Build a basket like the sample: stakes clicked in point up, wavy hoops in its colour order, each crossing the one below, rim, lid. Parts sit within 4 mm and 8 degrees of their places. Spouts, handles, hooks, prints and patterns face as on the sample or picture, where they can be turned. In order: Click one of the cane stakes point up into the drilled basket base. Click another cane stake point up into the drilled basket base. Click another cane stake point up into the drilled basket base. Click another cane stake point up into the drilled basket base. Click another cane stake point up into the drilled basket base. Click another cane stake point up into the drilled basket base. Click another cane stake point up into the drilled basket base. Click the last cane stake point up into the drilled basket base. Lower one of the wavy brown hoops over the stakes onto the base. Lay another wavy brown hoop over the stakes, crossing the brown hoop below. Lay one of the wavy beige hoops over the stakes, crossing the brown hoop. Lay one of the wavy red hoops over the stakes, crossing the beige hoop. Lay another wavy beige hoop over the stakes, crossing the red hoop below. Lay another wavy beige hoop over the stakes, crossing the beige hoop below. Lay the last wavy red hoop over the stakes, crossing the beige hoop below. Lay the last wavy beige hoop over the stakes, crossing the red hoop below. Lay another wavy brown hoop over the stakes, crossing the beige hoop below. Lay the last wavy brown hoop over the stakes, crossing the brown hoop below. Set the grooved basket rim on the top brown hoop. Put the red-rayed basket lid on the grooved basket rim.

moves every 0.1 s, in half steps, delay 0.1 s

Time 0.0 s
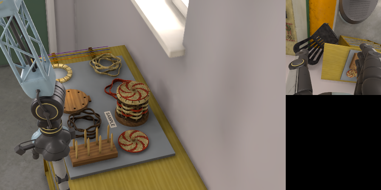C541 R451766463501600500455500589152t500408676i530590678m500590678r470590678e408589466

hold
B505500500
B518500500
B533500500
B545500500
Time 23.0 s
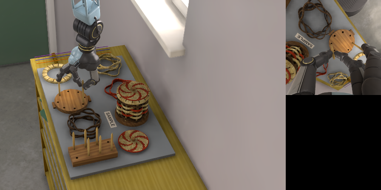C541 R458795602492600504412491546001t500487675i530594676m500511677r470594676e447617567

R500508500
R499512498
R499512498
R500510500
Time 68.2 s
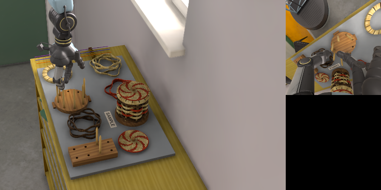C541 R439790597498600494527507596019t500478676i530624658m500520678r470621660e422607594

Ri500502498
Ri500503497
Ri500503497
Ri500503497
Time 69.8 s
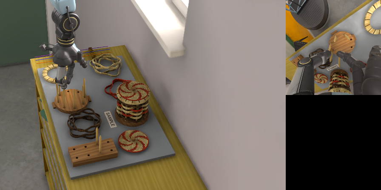C541 R441793600498600493527508596016t500481674i530620662m500520678r470625657e422611598

R500502500t500493504i500504496
R500482500
R505466488504500498500t500494503i500503497
R515456472504502498500t500499501i500503497
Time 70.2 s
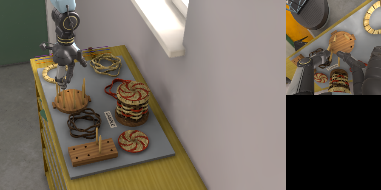C541 R441790600498600493527508596022t500475677i530621660m500520678r470625657e421607596

R530460446506502499500t500502499
R544470425506504499500t500504498
R553482411506504499500
R553490407506504499500i500503497
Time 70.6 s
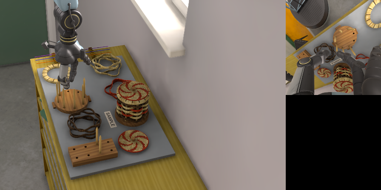C541 R448783588499600497529503596021t500476676i530620661m500520678r470625657e430600579

R551496408506504499500
R553500407505504497500
R554506409505504497500i500503497
R552508410506504499500
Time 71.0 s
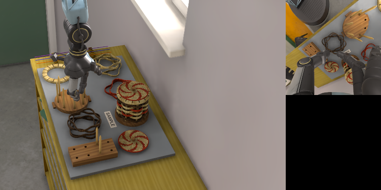C541 R460782568501600501532499595020t500477676i530619662m500520678r470625657e442599557

R554512409508504498500i500503497
R554514404508504498500i500503497
R552520405505504497500i500503497
R552524410505504497500
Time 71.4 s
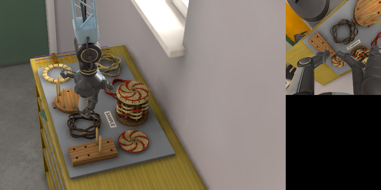C541 R471785547502600506534494594019t500477676i530617664m500520678r470625657e451603531

R542528426505504497500i500505496
R530528446505504497500
R516520471i500506495
R506510490i500505496
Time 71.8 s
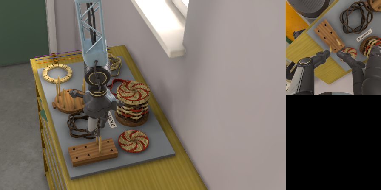C541 R479791533504599509537490592019t500477676i530620662m500520678r470624657e456609515

Ri500505496
hold
hold
Ri500502498
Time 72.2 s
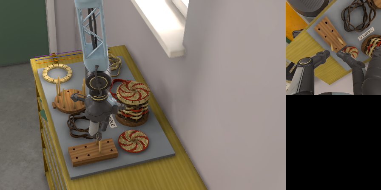C541 R480791532504599509537490592019t500477676i530623658m500520678r470624657e456609515

hold
hold
hold
R498516501
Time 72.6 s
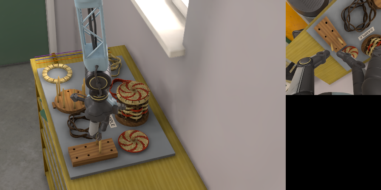C541 R480791532504599509537490592019t500477676i530623659m500520678r470624657e456609515

R496534502
R498540501
R500536500
R498528501
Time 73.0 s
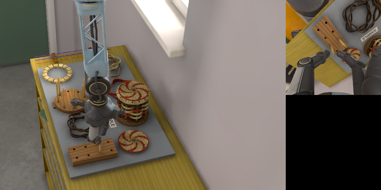C541 R480799533504599509537490592019t500477676i530623659m500520678r470624657e459616515

R498520501
hold
hold
hold
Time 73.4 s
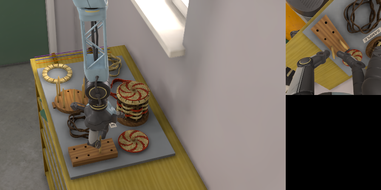C541 R479801533504599509537490592019t500477676i530623659m500520678r470624657e460619516

R500500500
Rt500502500i500502498m500498500
R500502500t500505500m500495500
Rm500495500
Rt500505500m500494500
Rt500505500m500494500
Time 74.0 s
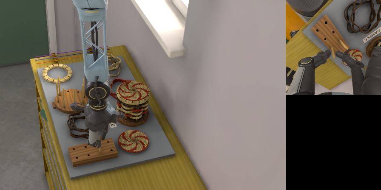C541 R479802533504599509537490592011t500481676i530622659m500516678r470624657e460619516

Rt500505500m500494500
Rt500505500m500494500
Rt500504498i500502498m500492496r500499501
Rt500511494i500499501m500480490r500495505
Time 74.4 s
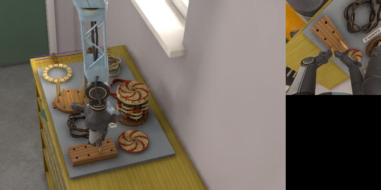C541 R479802533504599509537490592003t500485676i530622660m500512679r470624657e460619516

Rt500519490i500495504m500470482r500493506
Rt500521489i500492506m500469482r500493506
R500496500i500491507r500492506
R500480500i500492506r500492506
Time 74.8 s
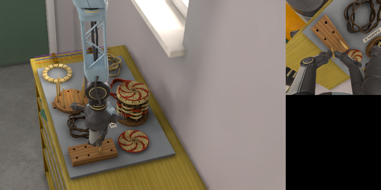C541 R479801533504599509537490592001t500486675i530613666m500510678r470615665e460619516

R500458500t500520491i500492505r500492506
R499430503i500496503r500492505
R498408505501500502500i500496502r500492505
R496398514i500496502e449410511
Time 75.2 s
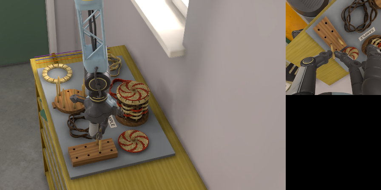C541 R479787533504599510537489592001t500486675i530607671m500510678r470606671e454606515

R491400523i500498501r500494503
R486406541i500496502
R481414555
R478426566i500496502r500496502
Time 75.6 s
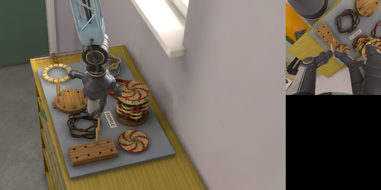C541 R476765543504599510537489592001t500486675i530602673m500510678r470600674e442588522

R475438577i500496502r500496502
R471452587
R469464595
R468478598i500497501r500498501
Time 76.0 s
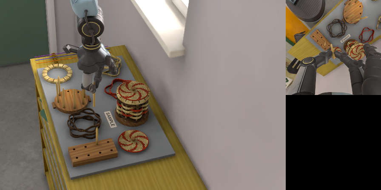C541 R470756560504599510537490592001t500486675i530599675m500510678r470597676e432579536

R468490598
R468500598
R468508598i500498501r500499500
R466520599
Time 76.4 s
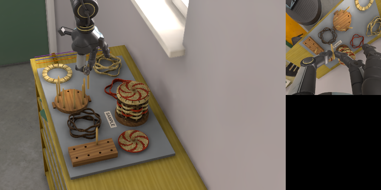C541 R464755581504599510537490592001t500486675i530596676m500510678r470595676e426579553

R467528596
R470536593
R470544588
R469554584
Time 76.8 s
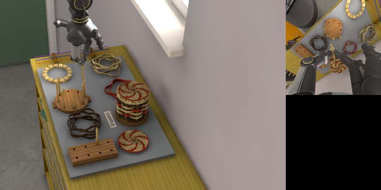C541 R457763601503599510537490592001t500486675i530595677m500510678r470595676e424586570

R472562580
R478572570
R481582558
R486588541
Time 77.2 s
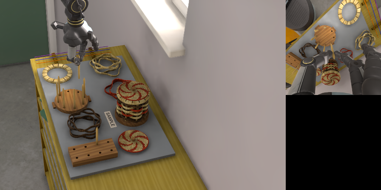C541 R452779617503600509537490592001t500486675i530595677m500510678r470595676e425600586

R489588526
R495574512
R499552503
R499526498
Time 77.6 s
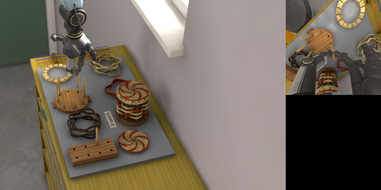C541 R450794621503599510537490592001t500486675i530595677m500510678r470595676e429614592

hold
hold
hold
hold
R502502499
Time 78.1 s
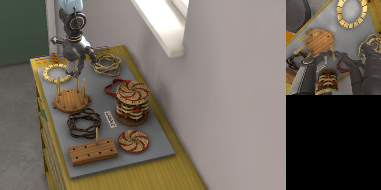C541 R450795621504599510537489592001t500486675i530595677m500510678r470595676e430615592

R502506499
R502510499
R502510499
R502510499
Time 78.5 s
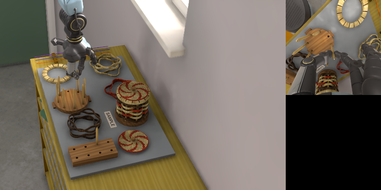C541 R451797621503599510537489592001t500486675i530595677m500510678r470595676e431616592

R500510500
R500510500499500498500
R498510501
R497510499
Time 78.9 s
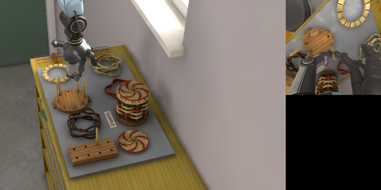C541 R451799621504599510537490592001t500486675i530595677m500510678r470595676e431618594

R499512498
R500510500
R500510500
R500500500
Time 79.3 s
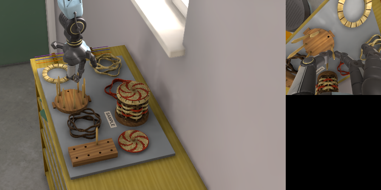C541 R450801621504599510537489592001t500487675i530595677m500511677r470595676e431620594

hold
hold
hold
hold
hold
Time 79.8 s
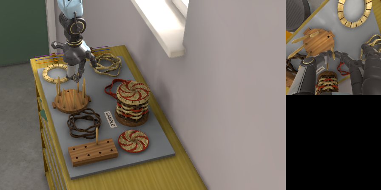C541 R451801621504599510537489592001t500486675i530595677m500511678r470595676e431619594

Rt500512495m500480491
R500498500t500502499m500496499
Rt500499500m500501500
hold
Rt500499499m500500499
R500498500m500500499
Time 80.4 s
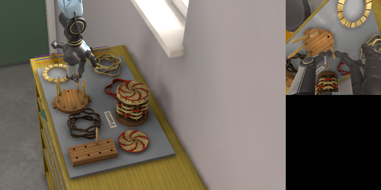C541 R451801621504599510537489592005t500484675i530595677m500513678r470595676e431619594

R500488500496500500500t500496500m500503500
R500474500490500503500t500492501i500514493m500508500r500514493
R500460504483500507500i500517491m500507500r500520489
R503454505480500508500t500497500i500517490m500504500r500519488
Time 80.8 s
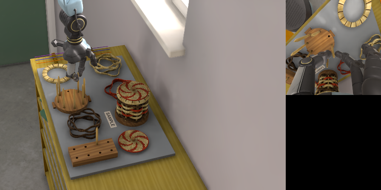C541 R450797621503600505537494593015t500479675i530602673m500518678r470602673e424616598

R506460511483500507500i500513491r500514490
R507474512487500505500i500511491r500511491
R506488508i500509492r500508493
R505496504i500507494r500505496
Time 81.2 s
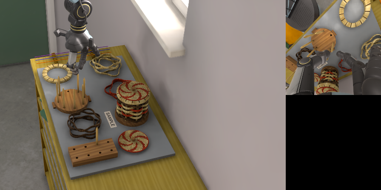C541 R452790623498600494537506593019t500478675i530619662m500520678r470621660e417613604

hold
hold
hold
hold
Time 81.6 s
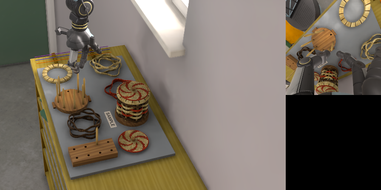C541 R452789623498600494537507593019t500478675i530624657m500520678r470625657e416613604

R506502511
R510506519499498503500
R508514519
R503520510500500500500
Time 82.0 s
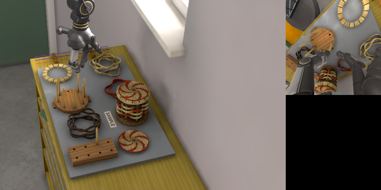C541 R453790626497600493536507593019t500478675i530624657m500520678r470625657e417616605

R501520502
R499520498t500499501
R499520498t500497502
R500518500t500496503
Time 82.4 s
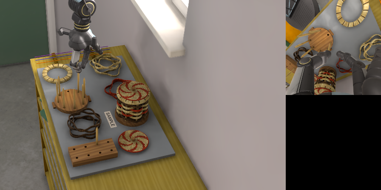C541 R453792626497600493536508593015t500481673i530624657m500520678r470625657e417618606

Rt500495504
Rt500494504
R499516498t500494504
R499498498t500494504
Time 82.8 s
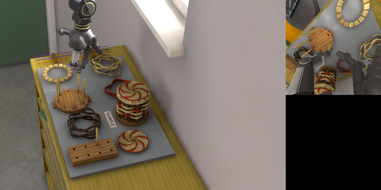C541 R453792626497600492536508593017t500480674i530624657m500520678r470625657e417618607

R500476496t500494504
R503454485504500498500
R508438469506500499500t500501499
R517444442506500499500t500503498
